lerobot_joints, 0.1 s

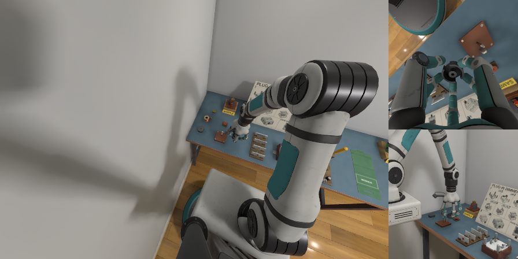R joints -20 34 119 0 27 18, 481 154 951, -1 0 -100, 100 4 -1, 47, tips 0 -39 147, 28 -10 148, 17 22 147, -17 23 147, -28 -10 149. Torso joints 810. Base. Camera 2 216 1738, 44 21 -87, 43 -90 0
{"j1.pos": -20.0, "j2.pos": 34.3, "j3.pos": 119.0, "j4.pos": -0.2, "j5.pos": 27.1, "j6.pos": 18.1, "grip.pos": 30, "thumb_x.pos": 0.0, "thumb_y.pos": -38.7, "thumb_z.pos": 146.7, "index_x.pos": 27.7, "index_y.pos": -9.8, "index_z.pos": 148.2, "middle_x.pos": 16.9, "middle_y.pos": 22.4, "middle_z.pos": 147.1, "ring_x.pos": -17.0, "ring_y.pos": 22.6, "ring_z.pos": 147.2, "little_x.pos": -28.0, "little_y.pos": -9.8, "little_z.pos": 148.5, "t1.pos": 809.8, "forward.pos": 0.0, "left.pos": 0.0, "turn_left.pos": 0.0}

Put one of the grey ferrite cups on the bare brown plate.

{"j1.pos": -22.5, "j2.pos": 33.4, "j3.pos": 117.4, "j4.pos": -0.3, "j5.pos": 30.1, "j6.pos": 19.6, "grip.pos": 21, "thumb_x.pos": 0.0, "thumb_y.pos": -38.9, "thumb_z.pos": 146.8, "index_x.pos": 17.0, "index_y.pos": -5.2, "index_z.pos": 144.0, "middle_x.pos": 12.4, "middle_y.pos": 17.3, "middle_z.pos": 144.4, "ring_x.pos": -13.4, "ring_y.pos": 17.1, "ring_z.pos": 145.3, "little_x.pos": -16.9, "little_y.pos": -4.4, "little_z.pos": 144.2, "t1.pos": 809.7, "forward.pos": -0.1, "left.pos": 0.0, "turn_left.pos": 0.0}
